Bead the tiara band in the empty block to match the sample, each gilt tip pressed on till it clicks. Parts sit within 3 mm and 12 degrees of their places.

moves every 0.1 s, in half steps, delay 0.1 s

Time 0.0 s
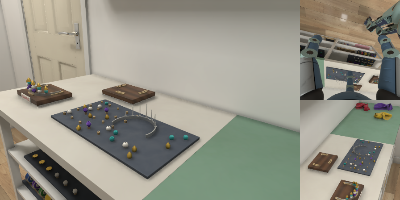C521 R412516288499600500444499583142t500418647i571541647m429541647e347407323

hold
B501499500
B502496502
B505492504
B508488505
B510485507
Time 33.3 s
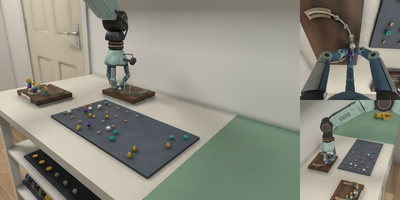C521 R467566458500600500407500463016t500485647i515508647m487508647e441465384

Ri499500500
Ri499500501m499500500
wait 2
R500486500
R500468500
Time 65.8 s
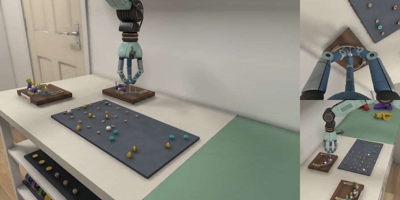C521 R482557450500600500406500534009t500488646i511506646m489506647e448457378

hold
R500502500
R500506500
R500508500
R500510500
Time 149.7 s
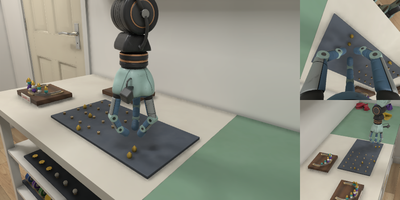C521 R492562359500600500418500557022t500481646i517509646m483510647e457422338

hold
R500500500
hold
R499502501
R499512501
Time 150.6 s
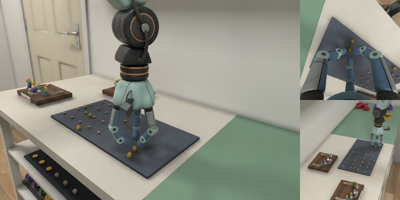C521 R492568358500600500418500557022t500481646i517509646m483510647e460426340

R500516500
R500510500
R500508500
hold
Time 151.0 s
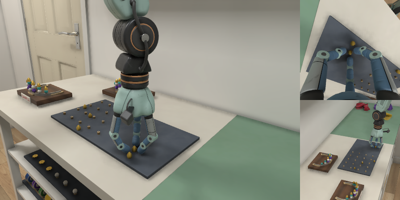C521 R492572358500600500418500557022t500481646i517509646m483510647e463429341

hold
Rt500504500i497498500m504498500
hold
Rt500504500i496498500m504498500
Rt500504500i496498500m504497500
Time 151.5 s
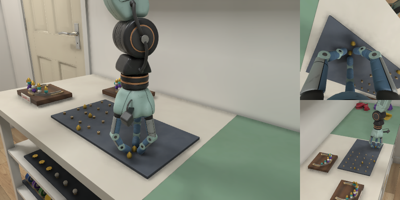C521 R492572358500600500418500557017t500484646i515508646m486509646e463429341

Rt500504500m504497500
Rt500504500i496498500m504497500
Ri496498500m504497500
Rt500502499i497499499m503498498
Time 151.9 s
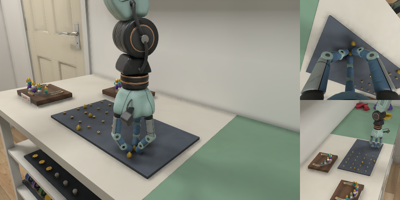C521 R492572358500600500418500557009t500487647i512506647m489506647e463429341

Rt500505497i494497496m507496496
Rt500506497i493496496m508496495
Rm507496496
hold
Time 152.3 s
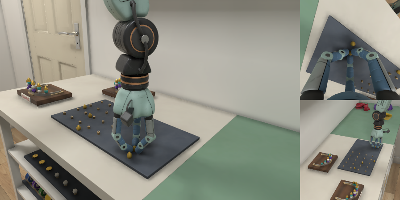C521 R492572358500600500418500557007t500488646i511506646m490506646e463429341

hold
R499486499
R499470501
R496454521
R491446547
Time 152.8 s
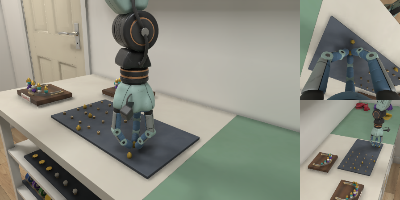C521 R492568359500600500418500557007t500488646i511506646m490506646e461427340

R487450577500502500500
R484458601
R480466616
R478472621500502500500
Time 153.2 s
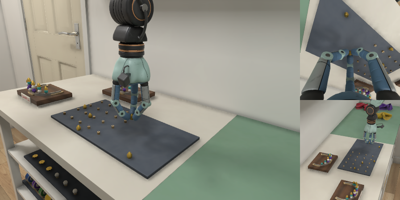C521 R489558377500600500419500558007t500488646i511506646m490506646e453423343

R478476621
R480478622501502501500
R478482621
R478486623501502501500
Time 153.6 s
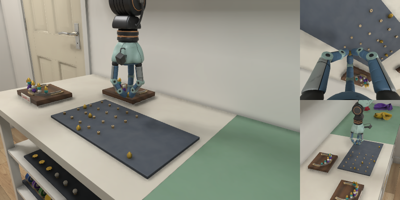C521 R484552404500600499420501559007t500488646i511506646m490506646e448427353

R479488626
R479492626503502500500
R478494623503502500500
R480498614503502500500
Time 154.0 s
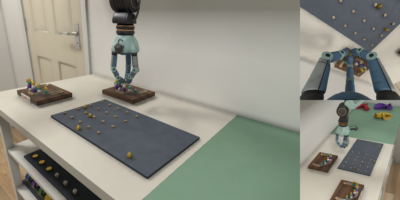C521 R479550431500600499420501561007t500488646i511506646m490506646e446437366

R484506598503502500500
R489516575
R494526541
R497532514
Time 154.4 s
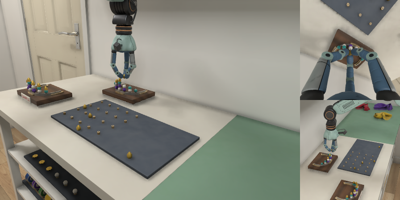C521 R476552450500600499421500561007t500488646i511506646m490506646e444452377

R501522501
hold
hold
hold
Ri494496496m505495496
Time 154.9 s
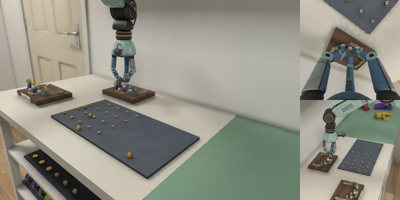C521 R476556451500600500421500561007t500488646i511506646m490506646e445455379

R501502499
R501506499
R500508500
R500508500
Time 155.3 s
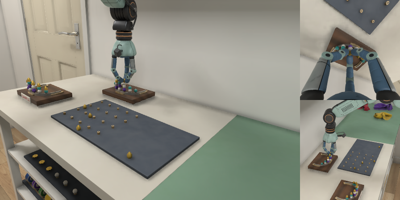C521 R476556451500600500421500561007t500488646i510506646m490505646e445455379

R500506500
R500506500
Ri495496497m506497497
hold
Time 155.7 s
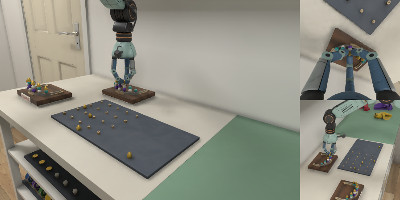C521 R476557451500600500421500561007t500488646i510505645m490505646e445456379

hold
R500506500t500510494i490493494m511493494
R500510500t500516490i482489488m519489488
R500514500t500518489i480488486m521488485
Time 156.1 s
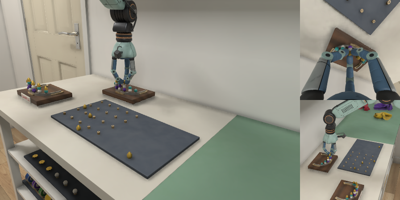C521 R476558451500600500421500561007t500488646i510505645m490505646e445456379

R500518500i480488486
R497520500m520488486
R499520499
R500520500
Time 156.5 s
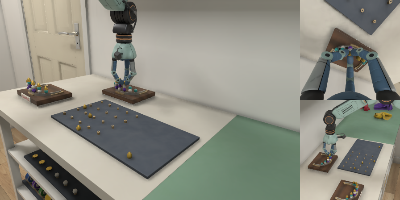C521 R476559451500600501421500561005t500489646i510505644m492505645e445457379

R500516500
R500514500
R500508500i481488487m518487487
R500506500
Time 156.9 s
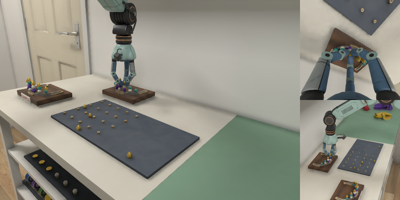C521 R476560451500600501421500561005t500489645i510505644m492506645e445457380

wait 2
R500506500
R500504500t500514493i485490491m514489491
Rt500505497i495497497m505496497
R500504500t500499500i501500500m499500500
Rt500497500i502501500m498501500
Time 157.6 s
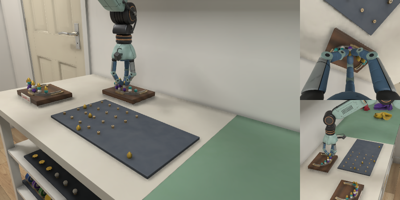C521 R476559451500600500421500561007t500488646i510505645m491506645e445457379

Rt500497500i502501500m498501500
hold
hold
hold
R500496500
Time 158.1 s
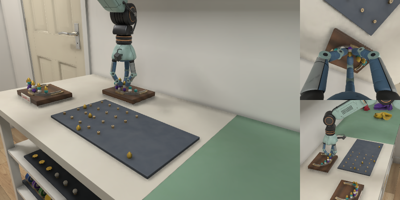C521 R476560451500600500421500561013t500485646i513507645m489507646e445457380

R500484500
R500470497t500498500i502501500m497502500
R501458487t500497500i503502500m496502500
R502456472t500497501i503502501m496502501
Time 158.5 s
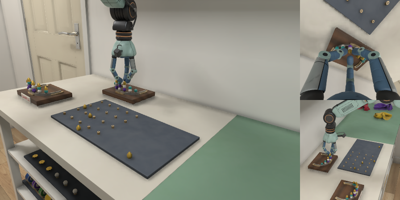C521 R476555451500600500421500561015t500484646i513507645m487508645e445455379

R507470440499502501500t500498501i502502501m497501501
R514486411i502502501m498501501
R516496394500502500500t500499500
R515500387
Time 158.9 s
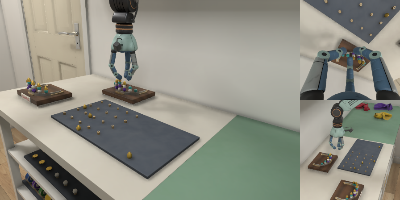C521 R478550436500600501422500562021t500481647i516509646m484509646e445442371

R515504384497502500500
R516506382497502500500m499500500
R517508381
R517510381499502501500
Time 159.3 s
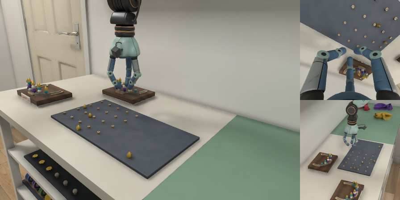C521 R482551410500600501422500563023t500480646i517510646m483510647e446429358

R516512385
R516514385499502499500
R516516385
R516518385497502500500
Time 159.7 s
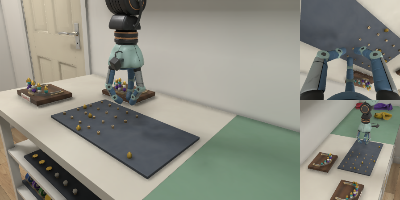C521 R485553384500600501423499564023t500480646i517510646m483510647e448422346

R515522389
R515526395499502499500
R512528412499502499500
R510528432
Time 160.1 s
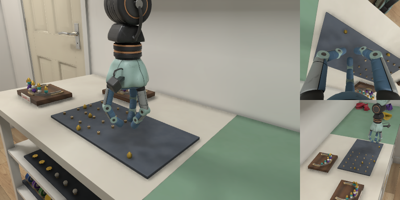C521 R489558360500600501424499565023t500480646i517510646m483510647e452419337

R506530456
R504526476
R501516490
R500504497
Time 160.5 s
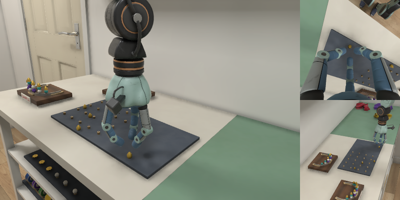C521 R490564352500600501424500565023t500480646i517510646m483510647e457421335

hold
hold
R500512500
R500524500
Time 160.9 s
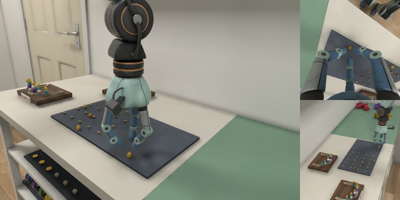C521 R490564352500600500424500565023t500480646i517510646m483510647e458422335

R501528501
R500526500
R500520500
R500516500
